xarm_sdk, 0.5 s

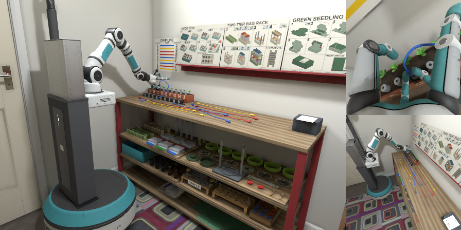R 807 140 912, 94 -9 -34, -34 -7 -94, 47, tips 0 -31 133, 109 -35 132, 12 29 132, -13 29 133, -113 -37 129. Base. Camera -622 -1312 1173, 71 65 -27, 68 -74 2
arm.set_servo_cartesian([807.3, 140.4, 912.4, -109.7, -5.6, -93.8])
arm.set_gripper_position(251)
arm.move_thumb(0.0, -31.1, 132.8)
arm.move_index(109.3, -35.4, 132.4)
arm.move_middle(11.8, 29.1, 131.5)
arm.move_ring(-12.7, 29.0, 132.7)
arm.move_little(-112.7, -36.6, 129.1)
base.move(0.0, 0.0, 0.0)

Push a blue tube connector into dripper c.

arm.set_servo_cartesian([804.8, 138.8, 906.2, -110.2, -5.8, -93.7])
arm.set_gripper_position(269)
arm.move_thumb(0.0, -31.9, 132.5)
arm.move_index(113.7, -36.7, 128.1)
arm.move_middle(10.7, 29.7, 132.1)
arm.move_ring(-8.7, 34.4, 132.2)
arm.move_little(-113.1, -36.4, 128.7)
base.move(0.1, -0.1, 0.0)
